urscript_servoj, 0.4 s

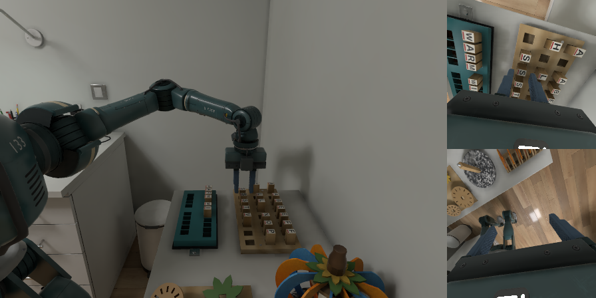R joints 163 57 -135 95 -55 108 -152, 373 -361 290, 0 0 -100, 0 -100 0, 110. L joints 118 61 -122 90 -77 83 -51, 480 386 54, 0 -1 -100, 97 26 0, 32. Torso joints 264. Base. Camera 564 -266 432, -20 91 -36, 97 22 1
servoj([2.8425, 0.9891, -2.3607, 1.6503, -0.9521, 1.8855, -2.6464]) # right
rq_move(0) # right
servoj([2.0588, 1.0716, -2.1237, 1.5728, -1.3354, 1.4493, -0.8874]) # left
rq_move(181) # left
set_torso([0.264])
set_base([0.000, 0.000, 0.0000])

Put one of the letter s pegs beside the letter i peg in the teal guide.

servoj([2.0282, 1.0748, -2.1281, 1.5800, -1.3506, 1.4164, -0.8822]) # left
